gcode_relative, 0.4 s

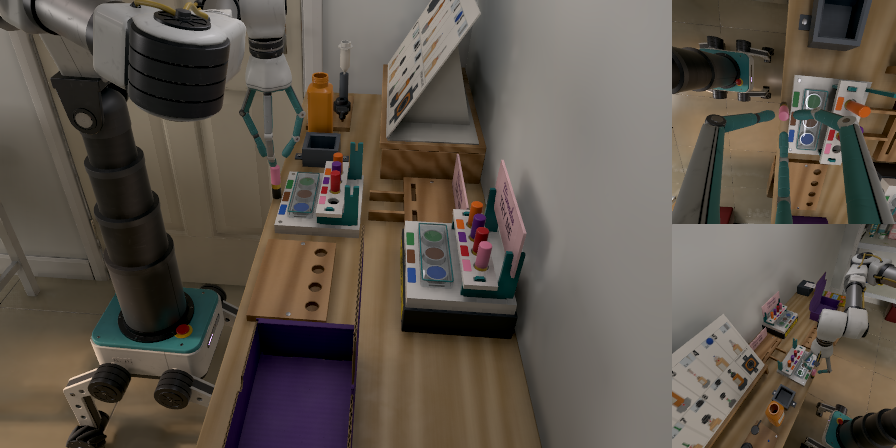R 361 -47 942, 0 0 -100, 91 -40 0, 33, tips 0 -23 199, 20 12 200, -20 11 200. Base. Camera 572 -964 1486, -8 79 -61, 99 10 1

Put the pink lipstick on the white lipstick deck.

G91 G1 X0.8 Y0.1 Z-24.9 A0.0 B0.0 C0.0 S25.1
M100 (thumb) 0.0 3.2 0.0
M100 (index) -3.4 -2.7 0.0
M100 (middle) 5.1 -2.0 0.0
